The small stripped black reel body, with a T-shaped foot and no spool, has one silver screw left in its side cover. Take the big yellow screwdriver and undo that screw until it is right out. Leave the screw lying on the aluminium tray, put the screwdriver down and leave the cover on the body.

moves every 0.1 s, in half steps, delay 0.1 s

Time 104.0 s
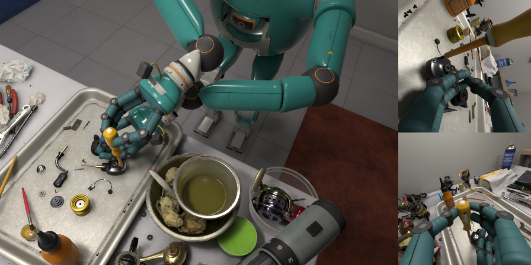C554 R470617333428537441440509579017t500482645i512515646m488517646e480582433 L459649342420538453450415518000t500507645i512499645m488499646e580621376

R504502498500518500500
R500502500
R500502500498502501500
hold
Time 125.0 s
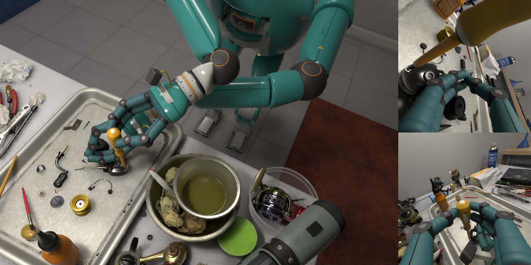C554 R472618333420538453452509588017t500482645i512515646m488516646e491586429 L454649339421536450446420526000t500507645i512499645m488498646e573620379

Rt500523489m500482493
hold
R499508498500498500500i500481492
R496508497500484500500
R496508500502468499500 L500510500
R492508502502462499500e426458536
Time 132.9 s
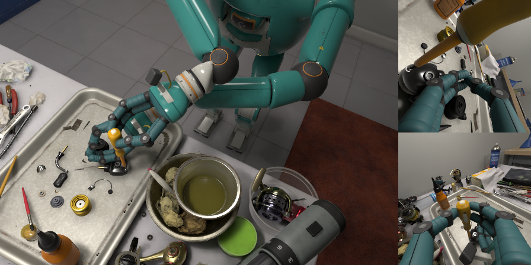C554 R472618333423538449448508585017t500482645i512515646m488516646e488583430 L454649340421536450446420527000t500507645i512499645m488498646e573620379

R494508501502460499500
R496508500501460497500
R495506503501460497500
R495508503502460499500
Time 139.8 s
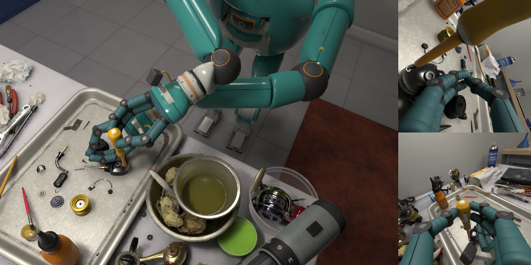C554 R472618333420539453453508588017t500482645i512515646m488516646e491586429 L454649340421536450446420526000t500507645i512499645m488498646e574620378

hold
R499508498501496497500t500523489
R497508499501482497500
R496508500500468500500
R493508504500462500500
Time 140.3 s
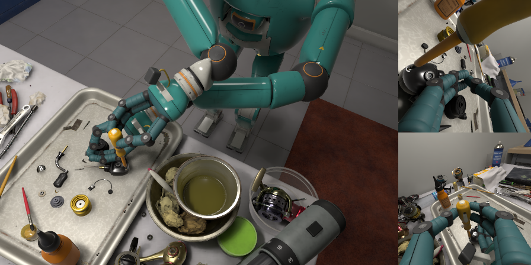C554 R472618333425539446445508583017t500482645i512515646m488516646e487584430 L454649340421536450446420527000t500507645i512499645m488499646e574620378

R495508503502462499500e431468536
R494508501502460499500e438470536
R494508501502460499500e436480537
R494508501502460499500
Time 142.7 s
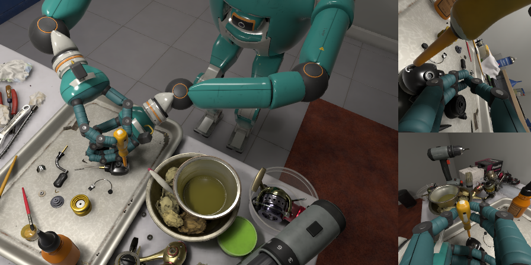C554 R472618333561539431423508436017t500482645i512515646m488516646e458583443 L454649340421536450446420526000t500507645i512499645m488499646e574620378

hold
R500506500
R500502500
R500496500502502499500
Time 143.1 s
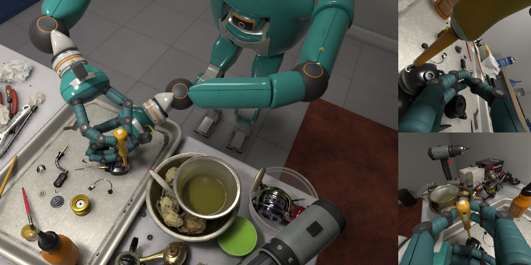C554 R472618333561540431423508436017t500482645i512515646m488516646e458583443 L454649340421536450446420527000t500507645i512499645m488499646e574620378

R500494500500514500500
R500494500500530500500t500518492i500486494m500487495
R501496502500536500500t500517493i500486495
R501500502500538500500
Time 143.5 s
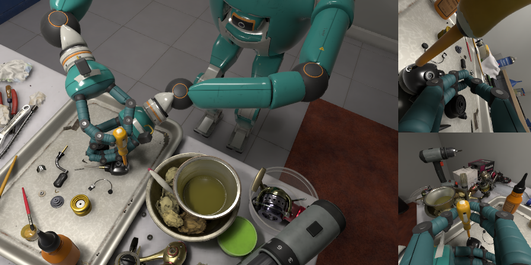C554 R471617333550540423415508448017t500482645i512515646m488516646e457577447 L454649340421536450446420527000t500507645i512499645m488498646e574620378

R500500500500538500500t500516493i500487495m500488496
R500500500500538500500
R502500499500538500500
R502502499500538500500
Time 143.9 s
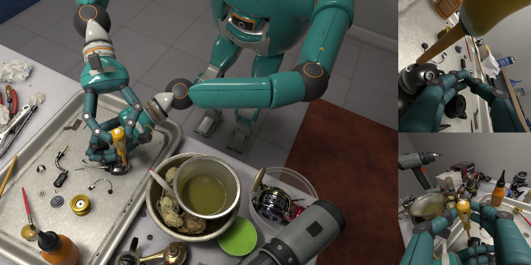C554 R471617333527539412404508475017t500482645i512515646m488516646e454569454 L454649340421536450446420527000t500507645i512499645m488498646e574620378

R502504499501536502500
R500502500501536502500
R500500500500538500500
R502500499500538500500 Li500498500
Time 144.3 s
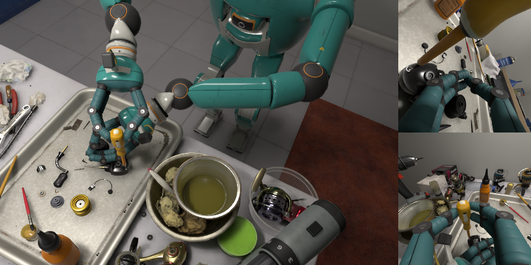C554 R471617333501539408400508502017t500482645i512515646m488516646e451572455 L454649340421536450446420527000t500507645i512499645m488498646e574620378

R504502498500538500500
R504502498500538500500
R504502498500538500500t500517493i500486494m500487495 Li500498501
R504500498500538500500
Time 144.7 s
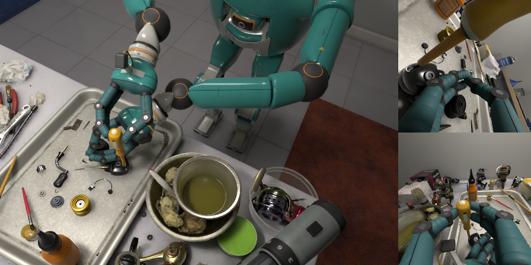C554 R471617333475540412405508530017t500482645i512515646m488516646e455573451 L454649340421536450446420527000t500507645i512499645m488498646e574620378

R504500498501538502500
R504500498501538502500t500516494i500487495m500488496
R505500497500538500500t500517493i500486495m500487495
R504502495498538501500t500516493i500487495m500488495
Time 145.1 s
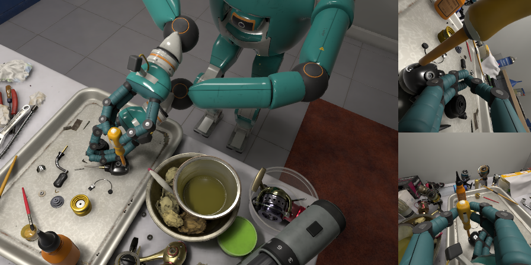C554 R472617333451540422418508556017t500482645i512515646m488516646e465573443 L454649340421536450446420526000t500507645i512499645m488498646e574620378

R503502496498536501500
R503502496500536500500
R504500495501538502500
R507502496501536502500
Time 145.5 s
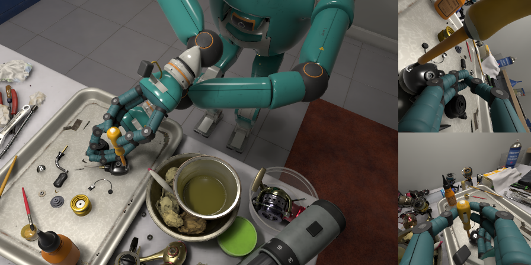C554 R472617333431540439437508577017t500482645i512515646m488516646e478577435 L454649340421536450446420526000t500507645i512499645m488498646e574620378

R505502497500528500500
R502504499500518500500 L499510498
R499502498500510500500
hold
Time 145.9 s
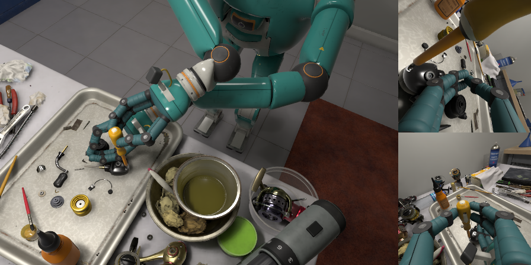C554 R473617333421540453452508587017t500482645i512515646m488516646e491584429 L454649340421536450446420526000t500507645i512499645m488498646e574620378

hold
hold
hold
R497504499499498503500
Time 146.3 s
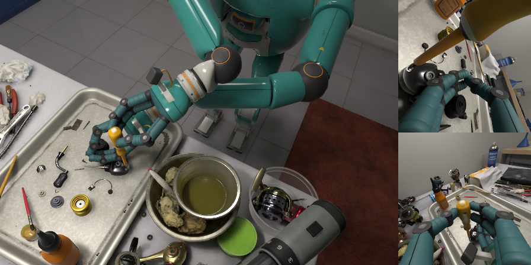C554 R472617333421540454453508588017t500482645i512515646m488516646e492585429 L454649340421536450446420526000t500507645i512499645m488498646e574620378

hold
R499504498500500500500
R500506500
R500508500
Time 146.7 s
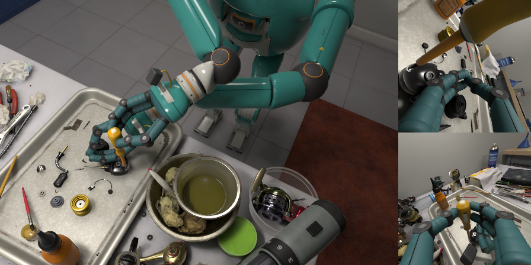C554 R472618333421539453452508587017t500482645i512515646m488516646e492585429 L454649340421536450446420526000t500507645i512499645m488498646e574620378

hold
R499508498502498499500t500519492i500485494m500486495
R497508499502484499500t500521491i500483493m500484494 Li500499500
R496508500500468500500t500523489i500481492m500483493e438458528
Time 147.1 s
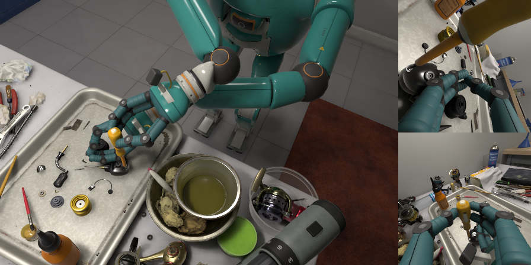C554 R472618333422539451450508586017t500482645i512515646m488516646e491585429 L454649340421536450446420526000t500507645i512499645m488499646e574620378

R494508501502462499500e432454535
R495508503502460499500e431464536
R495508503502460499500
R494508501502460499500
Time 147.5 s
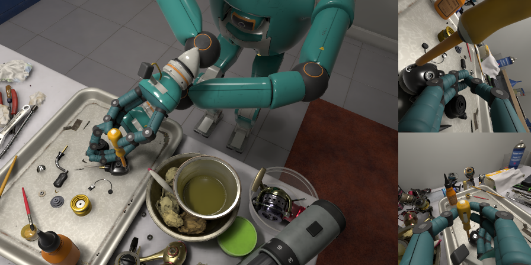C554 R472618333438538431428508569017t500482645i512515646m488516646e477576436 L454649340421536450446420526000t500507645i512499645m488499646e574620378

R496508500502460499500
R496508502502460499500
R494508501502460499500
R494508501502460499500 L502510499
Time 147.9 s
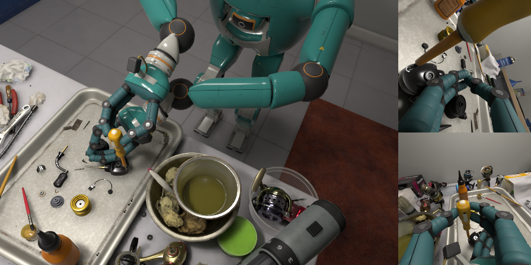C554 R472618333460538417411508546017t500482645i512515646m488516646e464573444 L454649340421536450446420526000t500507645i512499645m488499646e574620378

R496508500502460499500
R496508500502460499500
R496508500502458499500
R496508500502458499500
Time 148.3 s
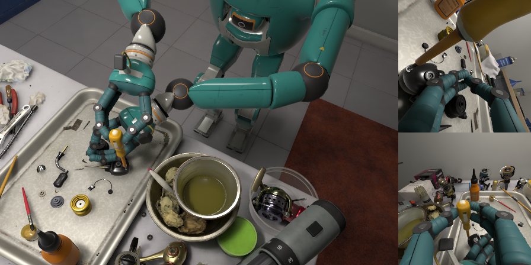C554 R471618333486538409402508518017t500482645i512515646m488516646e453574451 L455649340421536450447420527000t500507645i512499645m488499646e574620378

R495510498503460501500
R495510498503460501500
R495508498500460500500
R495508498500460500500
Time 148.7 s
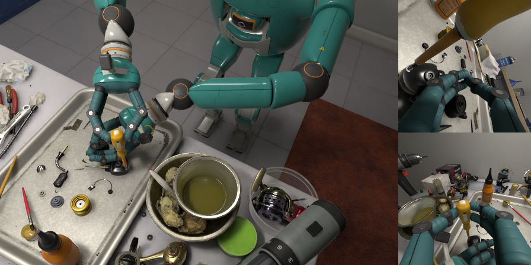C554 R471618333514539409401508488017t500482645i512515646m488516646e450573456 L455649340421536450447420527000t500507645i512499645m488499646e574620378

R496506497500460500500e528488480
R497506499500460500500e513512479
R496506500503460501500e505530477 L499510498t500497499
R497506499503460501500
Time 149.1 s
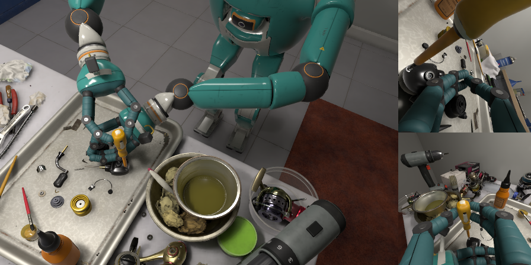C554 R471618333540538416409508460017t500482645i512515646m488516646e454571453 L455649340421536450446420526000t500507645i512499645m488499646e574620378

R498508496502460499500
R498508496500462500500
R500508500501476502500
hold
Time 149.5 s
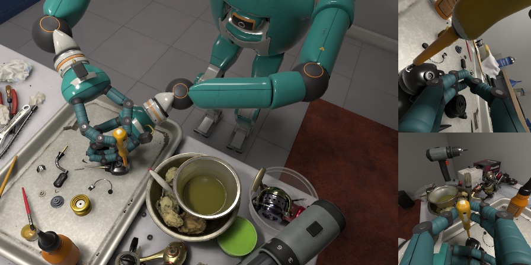C554 R471618333561538430423507437017t500482645i512515646m488516646e457582445 L454649340421536450446420526000t500507645i512499645m488499646e574620378

hold
hold
R502502499
R502496499502502499500
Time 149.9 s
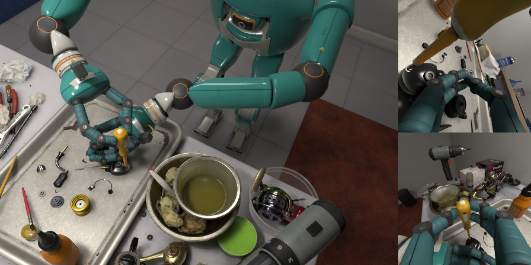C554 R472618333561539431424507436017t500482645i512515646m488516646e457584443 L455649340421536450446420526000t500507645i512499645m488499646e574620378

R502494499502516499500
R500494500500530500500t500517493i500485494m500487496
R499496503500536500500m500488496
R501500502500538500500t500516494i500486495
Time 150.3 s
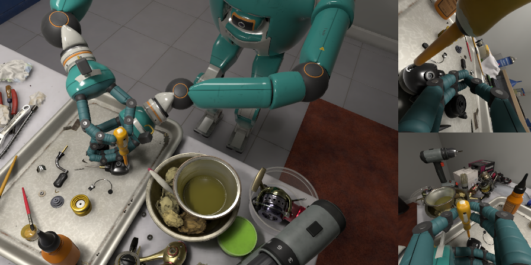C554 R472617333551539423415508448017t500482645i512515646m488516646e456577448 L455649340421536450446420526000t500507645i512499645m488498646e574620378

R500500500500538500500
R500500500501536502500
R500500500501536502500
R502502499500538500500 Lt500498499
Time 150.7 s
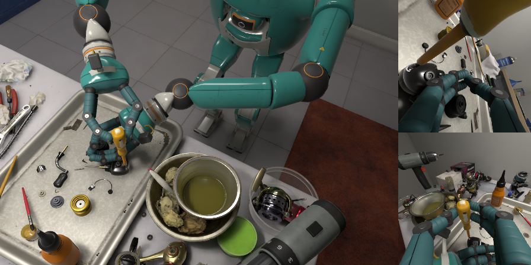C554 R471617333527539412404508474017t500482645i512515646m488516646e453570454 L454649340421536450446420526000t500507645i512499645m488498646e574620378

R502502499500538500500
R502502499501538502500e483528498
R502502499500538500500
R500502500500538500500e511510483
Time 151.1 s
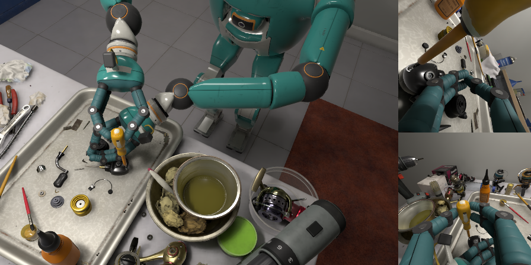C554 R471617333501539408400508502017t500482645i512515646m488516646e450573455 L455649340421536450446420526000t500507645i512499645m488498646e574620378

R504500498498538501500
R505498497498538501500t500517493i500485494
R502502499500538500500t500516493i500486494
R501500497500538500500e550490466
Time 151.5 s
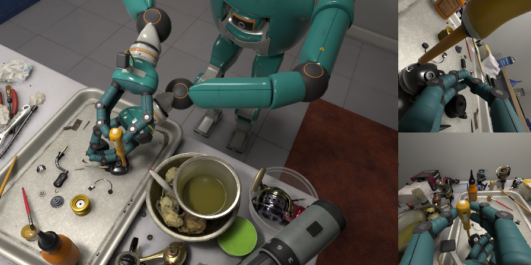C554 R471617333475539411405508530017t500482645i512515646m488516646e454574451 L454649340421536450446420526000t500507645i512499645m488498646e574620378

R503502496500538500500
R505502497501538502500t500519492i500484493m500486495
R504502498501538502500t500516494i500486495m500488496
R503500496500536500500
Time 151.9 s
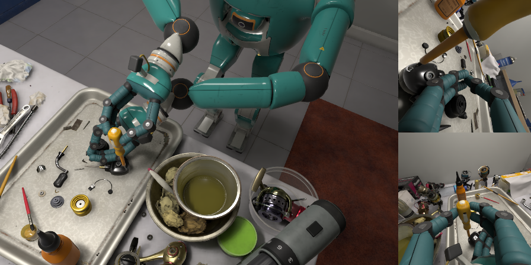C554 R472617333451539422418508556017t500482645i512515646m488516646e465574443 L454649340421536450446420526000t500507645i512499645m488498646e574620378

R503502496500536500500
R504502495500538500500
R504500495500538500500t500518493i500485494m500487495
R505500497500536500500t500516493i500486494m500488495
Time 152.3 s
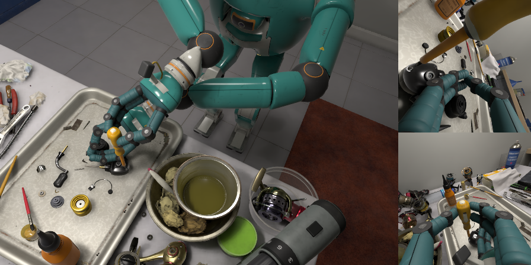C554 R472617333431539439437508577017t500482645i512515646m488516646e478577435 L455649340421536450446420526000t500507645i512499645m488498646e574620378

R504502498500528500500
R504506498501518502500
hold
R499502498498502501500
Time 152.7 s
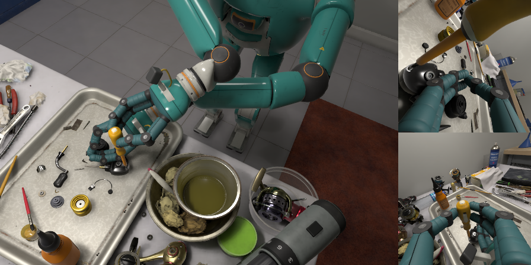C554 R473618333421539453452507587017t500481645i512515646m488516646e491584429 L455649340421536450446420526000t500507645i512499645m488498646e574620378

hold
R499500498500500500500
hold
hold
R500502500
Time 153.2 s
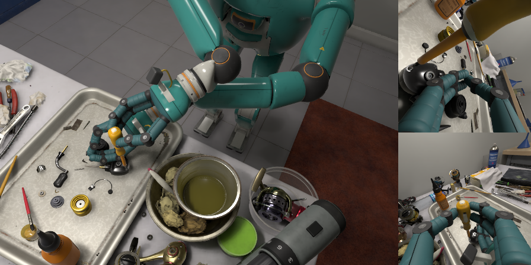C554 R472617333421539453452508587017t500481645i512515646m488516646e492585429 L455649340421536450446420526000t500507645i512499645m488498646e574620378

R500504500502500499500
R500504500
hold
R499506498
R499508498
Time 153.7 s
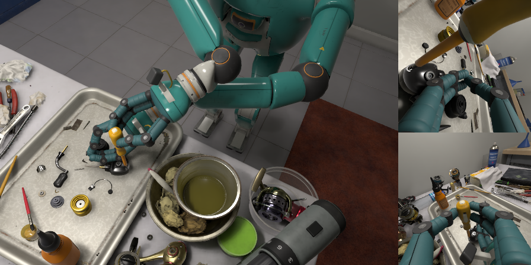C554 R473618333421539453452507587017t500481645i512515646m488516646e492585429 L455649340421536450446420526000t500507645i512499645m488498646e574620378

hold
R500508500500498500500t500518493i500485494
R497508499500484500500t500520492i500484493m500486495
R496508500502468499500t500522490i500482492m500484494
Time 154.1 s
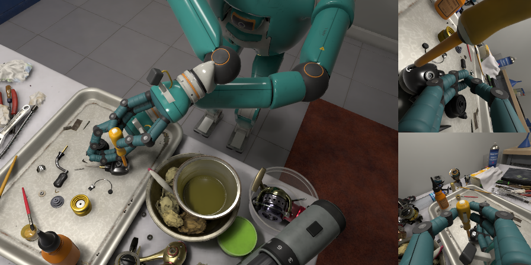C554 R473618333422539451450508586017t500481645i512515646m488516646e491585429 L455649340421536450446420526000t500507645i512499645m488498646e574620378

R492508502502462499500t500524489i500481491m500483493
R495508503502460499500
R496508502502460499500e436470537
R494508501502460499500
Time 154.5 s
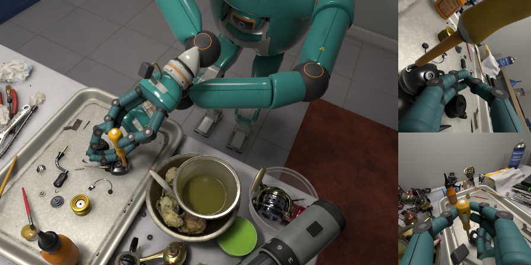C554 R472618333438539432428507569017t500482645i512515646m488516646e477577436 L455649340421536450446420526000t500507645i512499645m488499646e574620378

R494508501502460499500
R494508501502460499500
R496508502502460499500
R494508501502460499500
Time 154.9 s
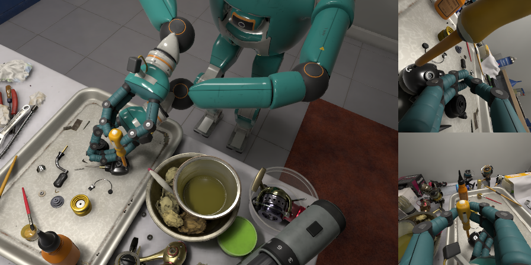C554 R472618333460539417411507546017t500482645i512515646m488516646e464574444 L455649340421536450446420526000t500507645i512499645m488499646e574620378

R494508501502460499500
R494508501502460499500
R496508500502458499500e465504531
R495508498502458499500e469508526
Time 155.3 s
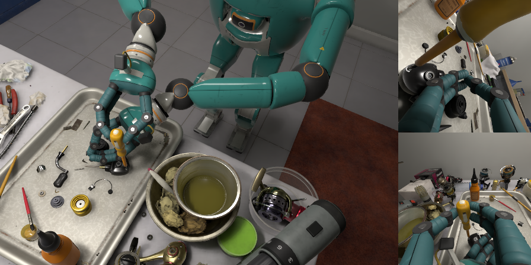C554 R472618333486539409402508518017t500482645i512514646m488516646e453575452 L455649340421536450446420526000t500507645i512499645m488499646e574620378

R495510498501460502500e477508520
R495510498500460500500
R496510500502460499500
R495508498500460500500
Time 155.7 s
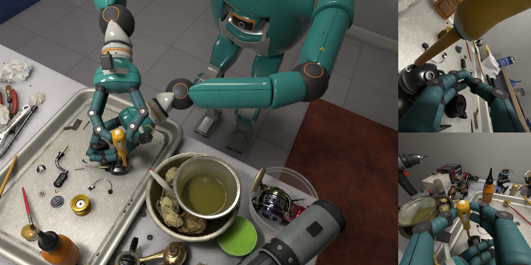C554 R472618333514539409401508488017t500482645i512514645m488516646e449574456 L455649340421536450446420526000t500507645i512499645m488499646e574620378

R496506497500460500500e528488480
R496506497503460501500
R495508498503460501500e508530473
R497508499500460500500
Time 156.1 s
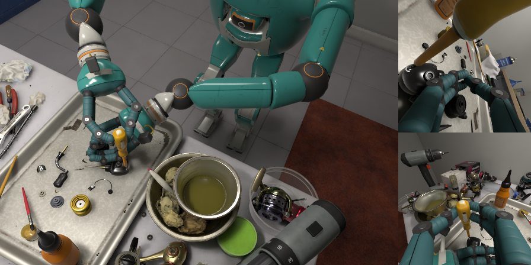C554 R472618333540539417409507460017t500482645i512514645m488516646e455571452 L455649340421536450446420526000t500507645i512499645m488499646e574620378

R496506497500462500500
R499506498503464501500
R502508499503476501500
R500508500
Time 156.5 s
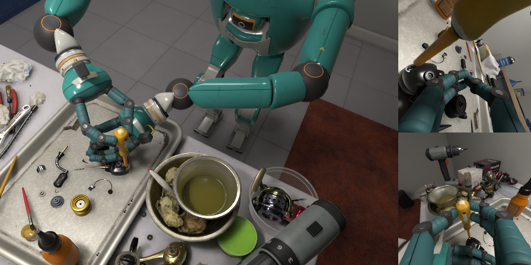C554 R472618333560539430423507437017t500482645i512514645m488516646e457581445 L455649340421536450446420526000t500507645i512499645m488499646e574620378

hold
hold
R500502500
R500496500500502500500
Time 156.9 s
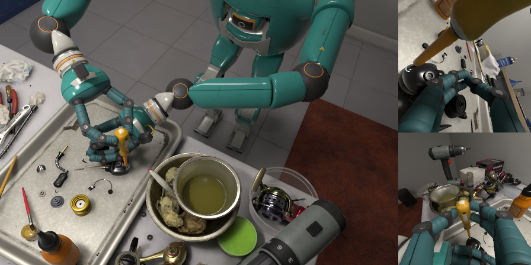C554 R472618333561539431424507436017t500482645i512514645m488516646e458583443 L455649340421536450446420526000t500507645i512499645m488499646e574620378

R499494498500516500500
R499494498500530500500t500519492i500486494m500489496e480452538
R501496502500536500500t500518492
R501498502500536500500
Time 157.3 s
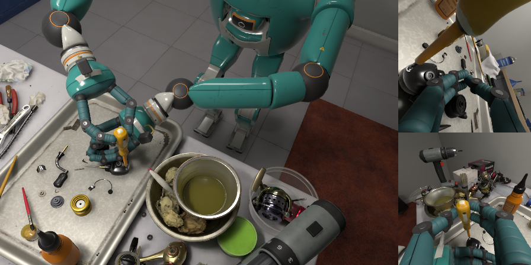C554 R472617333550539423415507448017t500482645i512515645m488516646e456577448 L455649340421536450446420526000t500507645i512499645m488498646e574620378

R501500502500536500500
R503502501500538500500t500517493i500487495m500489496
R500502500500538500500
R502502499500538500500
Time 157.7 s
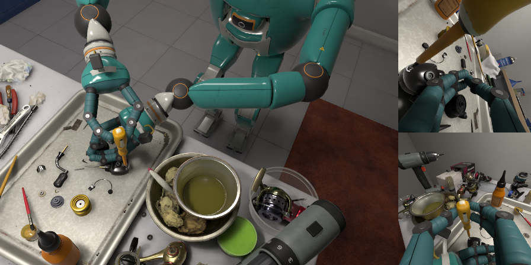C554 R472617333527539412404508474017t500481645i512515646m488516646e453570454 L455649340421536450446420526000t500507645i512499645m488498646e574620378

R502502499500538500500
R502502499501538502500e486524499
R500500500501538502500
R500502500500538500500
